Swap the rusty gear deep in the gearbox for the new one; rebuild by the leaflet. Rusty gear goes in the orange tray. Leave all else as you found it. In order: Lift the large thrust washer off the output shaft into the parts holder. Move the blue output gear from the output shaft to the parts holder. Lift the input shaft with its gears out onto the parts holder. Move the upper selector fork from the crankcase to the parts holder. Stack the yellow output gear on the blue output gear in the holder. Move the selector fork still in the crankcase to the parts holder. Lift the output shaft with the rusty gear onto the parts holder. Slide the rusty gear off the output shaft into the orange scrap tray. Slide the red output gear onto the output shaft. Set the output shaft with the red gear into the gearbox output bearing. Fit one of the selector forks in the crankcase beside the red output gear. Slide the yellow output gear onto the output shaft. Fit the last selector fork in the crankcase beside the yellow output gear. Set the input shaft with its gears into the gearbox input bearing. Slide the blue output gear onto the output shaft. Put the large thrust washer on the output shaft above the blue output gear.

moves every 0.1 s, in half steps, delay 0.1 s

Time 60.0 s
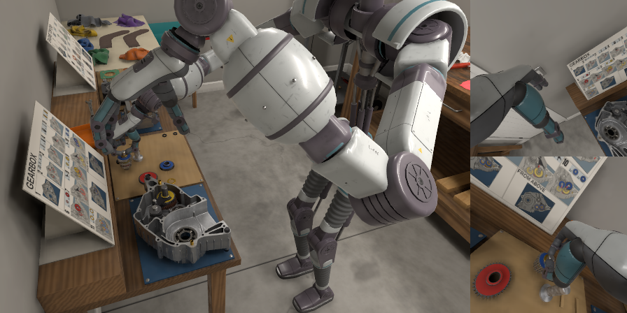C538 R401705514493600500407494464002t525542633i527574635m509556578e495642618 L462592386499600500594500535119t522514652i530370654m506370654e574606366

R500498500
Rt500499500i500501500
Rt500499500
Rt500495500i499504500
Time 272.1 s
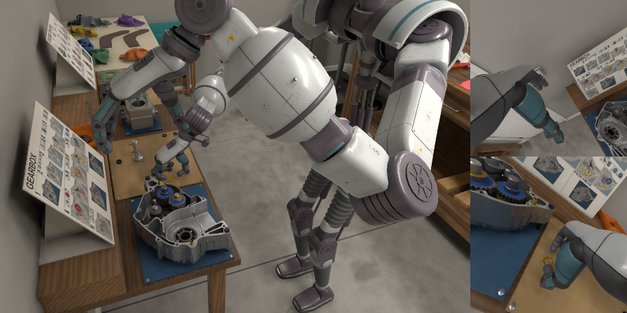C538 R448720499500600500407500464022t524528634i525588635m509554592e505654620 L462591386499600500594500535119t522514652i530370654m506370654e574606366

R500508500
R500512500
R500512500
R500512500
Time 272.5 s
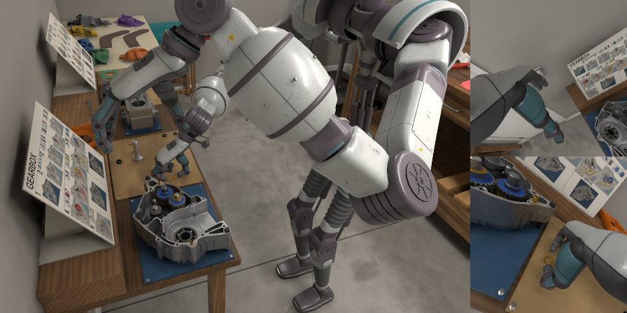C538 R447721499500600501407500464022t524528634i525588635m509554592e506655620 L462591386499600500594500535119t522514652i530370654m506370654e574606366

R500512500
R500512500
R500510500
R500500500
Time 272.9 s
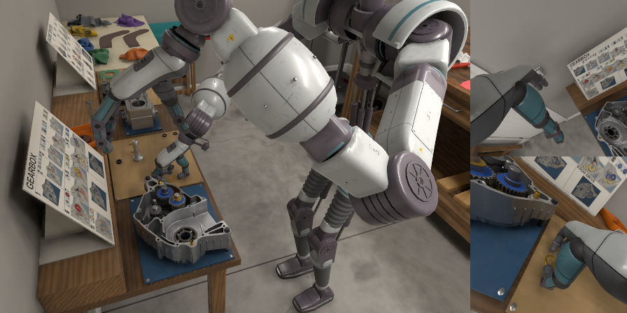C538 R447723499500600501407500464022t524528634i525587635m509554592e506655619 L462591386499600500594500535119t522514652i530370654m506370654e574606366

hold
hold
hold
hold
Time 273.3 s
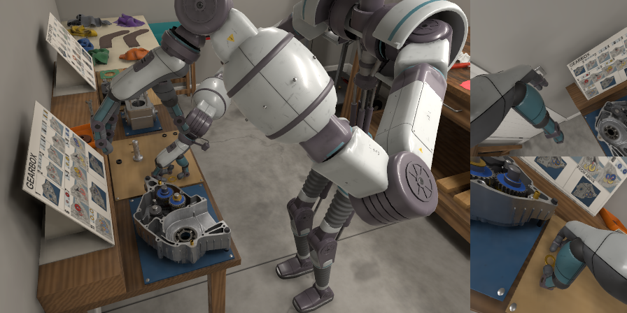C538 R447723499500600500407500464022t524528634i525587635m509554592e506656619 L462591386499600500594500535119t522514652i530370654m506370654e574606366

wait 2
R500502500
R500504500i500499501
Rt500504499i500495500
Rt500507499i501492500
Rt500509500i501490500
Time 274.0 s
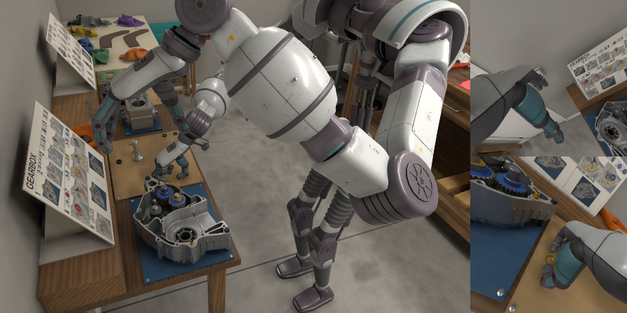C538 R447723499500600500407500464016t524532633i526583635m509554592e506656619 L462591386499600500594500535119t522514652i530370654m506370654e574606366

Rt500509500i500496500
Rt500498499i500499499
Rt501502497i501494497m500500497
Rt501507496i502490496m500499496
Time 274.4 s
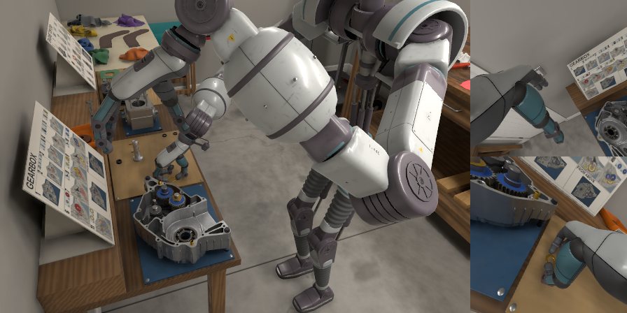C538 R447724499500600500407500464014t524533633i526580634m509554592e506656619 L462591386499600500594500535119t522514652i530370654m506370654e574606366

Rt502510496i502490496m500500496
Rt501512496i502487496m500500496
Rt501512495m500500496
Ri502487495m500500496
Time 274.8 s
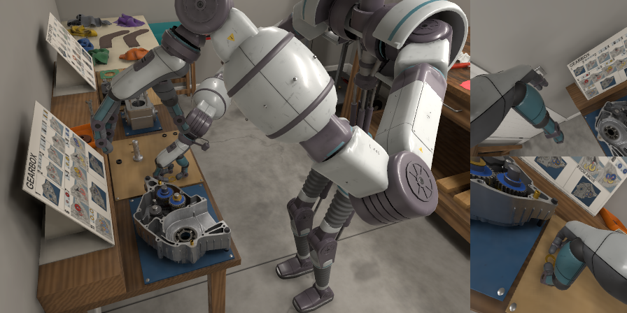C538 R447723499500600500407500464013t525534634i526580635m509554587e506656619 L462591386499600500594500535119t522514652i530370654m506370654e574606366

R500504500m500500496
hold
Rm500500496
hold
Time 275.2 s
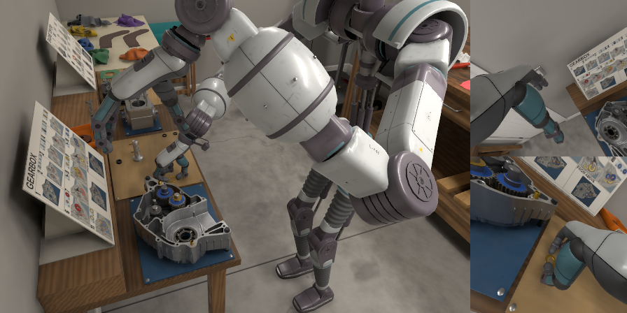C538 R447723499500600500407500464013t525534634i526580635m509554582e506656619 L462591386499600500594500535119t522514652i530370654m506370654e574606366

hold
R500502500m500502499
R500500500
R500498500
R500494500
R500490500
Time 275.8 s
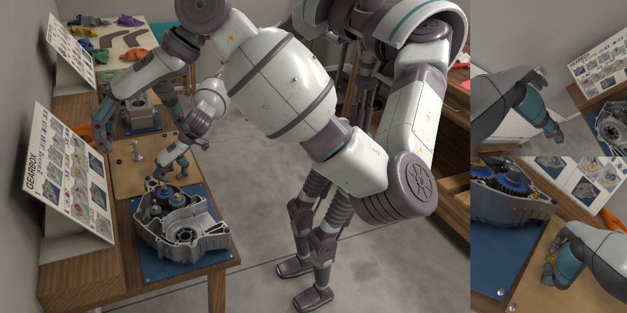C538 R447723499500600500407500464014t525534634i526580635m509556579e506656619 L462591386499600500594500535119t522514652i530370654m506370654e574606366

R500480500
R500472500
R500462500
R500454500
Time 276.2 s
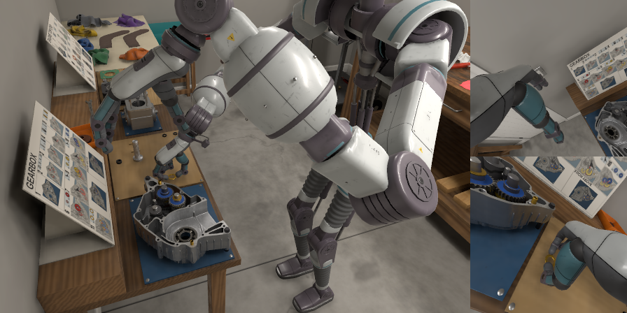C538 R447719499500600500407500464014t525534634i526580636m509556579e506654620 L462591386499600500594501535119t522514652i530370654m506370654e574606366

R500440500e482476507
R500428500 L500500500
R499420492
R502418480
